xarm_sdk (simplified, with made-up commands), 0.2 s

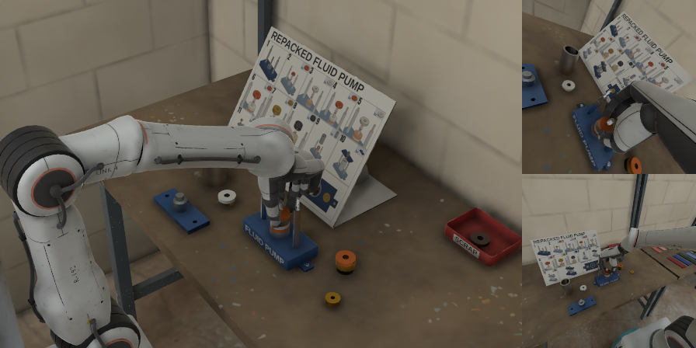R 510 141 89, 2 2 -100, 78 63 2, 30, tips 22 40 177, 34 91 178, 9 92 178, -14 61 79, -31 60 72. Base. Camera -153 -884 1104, 41 68 -60, 86 -52 0
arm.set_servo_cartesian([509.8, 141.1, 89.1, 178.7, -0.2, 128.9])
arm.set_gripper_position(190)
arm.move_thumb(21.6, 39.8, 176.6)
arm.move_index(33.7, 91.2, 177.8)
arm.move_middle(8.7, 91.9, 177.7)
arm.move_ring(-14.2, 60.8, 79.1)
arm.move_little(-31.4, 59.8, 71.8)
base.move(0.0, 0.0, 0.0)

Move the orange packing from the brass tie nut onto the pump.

arm.set_servo_cartesian([509.5, 141.1, 77.2, 178.6, -0.2, 128.8])
arm.set_gripper_position(98)
arm.move_thumb(22.5, 50.5, 173.5)
arm.move_index(32.8, 85.8, 176.4)
arm.move_middle(8.6, 86.4, 175.9)
arm.move_ring(-14.4, 61.2, 78.7)
arm.move_little(-30.9, 59.7, 71.8)
base.move(-0.2, 0.1, 0.0)
